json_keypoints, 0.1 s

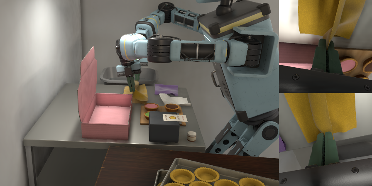R 479 -191 58, 1 5 -100, 100 -1 0, 2. L 499 29 71, -19 12 -98, -98 2 19, 2. Base. Camera 460 1450 580, 0 -94 -35, -100 -1 3
{"right": {"points": [478.6, -196.5, 177.7, 468.3, -190.7, 57.8, 490.2, -191.0, 57.9]}, "left": {"points": [521.1, 15.2, 188.4, 488.0, 29.6, 73.4, 509.4, 29.1, 69.3]}, "base": [0.0, 0.0, 0.000]}

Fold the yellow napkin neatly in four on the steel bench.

{"right": {"points": [487.8, -197.0, 166.7, 476.3, -191.4, 46.7, 501.0, -191.7, 46.9]}, "left": {"points": [535.4, 16.8, 173.0, 501.2, 30.7, 58.4, 520.8, 30.2, 54.2]}}
